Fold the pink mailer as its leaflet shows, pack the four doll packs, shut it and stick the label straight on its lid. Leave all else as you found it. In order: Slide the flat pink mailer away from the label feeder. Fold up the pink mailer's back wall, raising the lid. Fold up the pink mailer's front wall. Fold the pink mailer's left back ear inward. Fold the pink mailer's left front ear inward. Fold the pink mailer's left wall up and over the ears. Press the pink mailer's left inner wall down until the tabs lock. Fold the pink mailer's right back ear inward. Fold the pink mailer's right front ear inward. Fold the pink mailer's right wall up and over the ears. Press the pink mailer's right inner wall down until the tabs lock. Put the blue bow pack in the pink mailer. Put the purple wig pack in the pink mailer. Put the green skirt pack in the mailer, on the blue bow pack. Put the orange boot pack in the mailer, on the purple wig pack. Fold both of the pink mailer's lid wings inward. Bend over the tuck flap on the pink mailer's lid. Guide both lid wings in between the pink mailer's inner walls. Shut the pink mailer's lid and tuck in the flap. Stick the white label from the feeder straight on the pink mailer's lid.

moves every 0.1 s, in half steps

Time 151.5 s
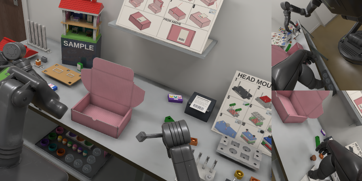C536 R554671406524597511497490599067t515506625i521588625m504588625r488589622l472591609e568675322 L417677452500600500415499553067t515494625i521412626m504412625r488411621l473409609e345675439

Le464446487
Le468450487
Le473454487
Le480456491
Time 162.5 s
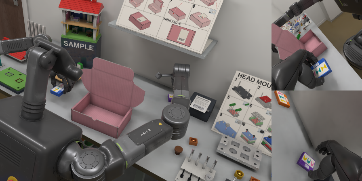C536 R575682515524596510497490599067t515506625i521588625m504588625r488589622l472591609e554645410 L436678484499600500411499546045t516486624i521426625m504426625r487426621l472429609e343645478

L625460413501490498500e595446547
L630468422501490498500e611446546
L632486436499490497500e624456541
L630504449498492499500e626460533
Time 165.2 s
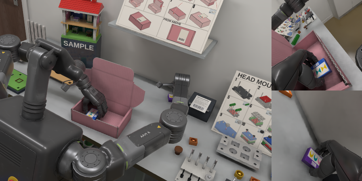C536 R579696517524597510497490599051t515514625i521580625m504580625r488579622l473578609e553652412 L477695465500600500407500537049t515488625i521424625m504424626r487425622l472428609e379639492

Ri500495500m500495500r500495500l500494500 Lt500502500i500497500m500497500r500497500l500497500
Ri500495500m500495500r500495500l500494500 Lt500505500i500494500m500493500r500493500l500493500
Rt500499500i500500499m500498500r500495500l500494500 Lt500504500i500494500m500493500r500493500l501491500
Rt501504499i500498499m500500499r500497500l500501500 Lt500501500
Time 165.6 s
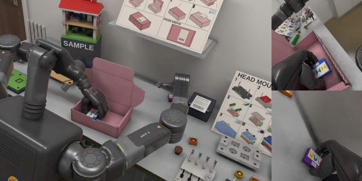C536 R579696517524597510497490599048t515514625i521577625m504577626r488572622l473571609e553652412 L477695465500600500407500536059t515492625i521418625m504417626r487418622l473419609e379639492

R499498497t501510498i500497499m500499499r500499500 Li500498500l500495500
R497494496t501514498i500494500m500498499 L499496497t500498500l499496500
R494466488500502500500t500512499 L499484497
R487434476500504500500t500511499i500492500m500496500r500498500l500499500 L498468499
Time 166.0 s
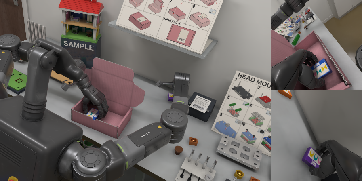C536 R578693516524597510498490600046t515517624i521577625m504578625r488573622l473575609e553651411 L477694465500600500407500537058t515490625i521417625m504416626r487417622l472414609e379639492

R473410450502508501500 L498446499
R460406421500512500500r500497499e542442420 L498428499
R452416395500514500500e546444402 L495402497e496460489
R448430380500514500500e541452395 L487382498500498500500t500503500i500497500m500497500r500497500l500497500e491450487
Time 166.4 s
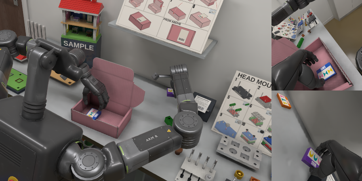C536 R571676501525596509505489599045t515516625i521576626m504577625r488572621l473574609e561641397 L476679465500600500407500536058t515490625i521417625m504416626r487417622l472414609e379634491

R444444371499514502500e535468393 L469368505502494501500t500505500i500495500m500495500r500494500l500495500e473448478
R441450368499514502500e527478397 L449366509504488502500i500495500r500495500e456450472
R435458367497512501500e521484404 L424376519506482501500e436458467
R430464367497512501500e514488409 L408392530506476501500e420472464
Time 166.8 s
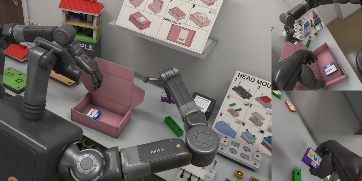C536 R560667475526596507514489598045t515516625i521576626m504577625r487572621l473574609e567636376 L466654467500600503404499528068t515494625i521412625m504412626r487411622l472411609e370624486

R424468371497512501500e507490419 L403414547509468500500e414484461
R417472376497512501500e502490435 L410436559511464501500
R405480388497512501500e499488455 L436454578511462501500
R395488404497512501500e494478480 L465464592510464502500
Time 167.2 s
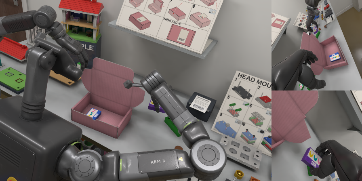C536 R543663452526596505522489597045t515516625i521576626m504577625r487572621l473574609e568634361 L450642480499600509400498504068t515495625i521412625m504412626r487411622l473411609e355622479

R388500433497512501500 L496480611510462502500
R382508464497512501500 L521494623512462503500
R372520499497512501500 L539512632513466502500e550490520
R366530525497510501500 L551530630511470501500e558494523
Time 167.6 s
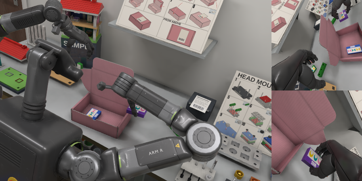C536 R521665446526596502530490595045t515516625i521576626m504577625r487572621l473574609e565626370 L454642504494599515402497480068t515495625i521412625m504412626r487411622l473411609e360621481

R370540545500508500500 L555550626509474500500e563502526
R383544555500508500500 L558566620509476500500e568516530
R411544548 L559576614509480500500e570520529
R439538535 L559582610509482500500
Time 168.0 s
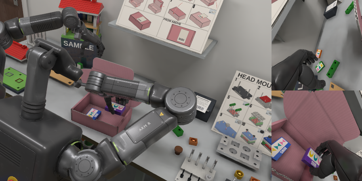C536 R500674456527596500534490594045t515516625i521576626m504577625r487572621l473574609e552618398 L465654528491598517406498465068t515495625i521412625m504412626r487411622l473411609e373622486

R470524517 L557586604509484500500
Rt499512498r500499500 L557592600507486499500
L553594594506488501500
L547594587504488500500e583548517
